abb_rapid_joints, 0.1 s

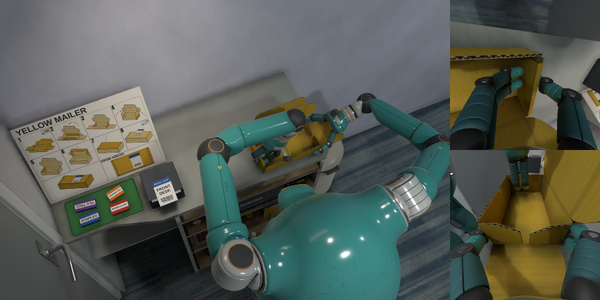R joints 30 61 -33 84 138 -69 -9, 421 -213 875, -1 94 -33, 100 3 6, 110, tips 0 -63 146, 12 65 146, -12 64 147. L joints 98 12 -87 79 84 -100 -1, 409 -21 883, 7 42 -90, -5 91 42, 14, tips 0 20 145, 12 -11 146, -12 -11 146. Torso joints 480. Base. Camera -247 338 2332, 45 -16 -88, -39 -92 -4
T_ROB_R: MoveAbsJ [30.4,61.0,-33.5,84.2,137.9,-68.6,-9.3], vmax, fine, tool0;
T_ROB_R: g_MoveTo 110.0;
T_ROB_R: Set_thumb [0.0,-62.7,145.8];
T_ROB_R: Set_index [11.5,65.1,146.3];
T_ROB_R: Set_middle [-11.5,63.6,147.4];
T_ROB_L: MoveAbsJ [97.5,11.7,-87.3,78.8,84.0,-100.5,-0.9], vmax, fine, tool0;
T_ROB_L: g_MoveTo 14.2;
T_ROB_L: Set_thumb [0.0,20.0,144.7];
T_ROB_L: Set_index [11.5,-11.0,146.1];
T_ROB_L: Set_middle [-11.5,-11.5,146.0];
Set_torso [480.3];
Set_base [0.0,0.0,0.0];

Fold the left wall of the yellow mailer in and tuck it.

T_ROB_R: MoveAbsJ [30.4,61.0,-33.5,84.2,137.9,-68.7,-9.4], vmax, fine, tool0;
T_ROB_R: g_MoveTo 95.2;
T_ROB_R: Set_thumb [0.0,-56.0,146.8];
T_ROB_R: Set_index [11.5,59.3,147.4];
T_ROB_R: Set_middle [-11.5,58.7,148.4];
T_ROB_L: MoveAbsJ [97.5,11.6,-87.3,78.7,84.0,-100.5,-0.9], vmax, fine, tool0;
T_ROB_L: g_MoveTo 29.3;
T_ROB_L: Set_thumb [0.0,27.0,144.7];
T_ROB_L: Set_index [11.5,-24.0,146.1];
T_ROB_L: Set_middle [-11.5,-23.5,146.0];
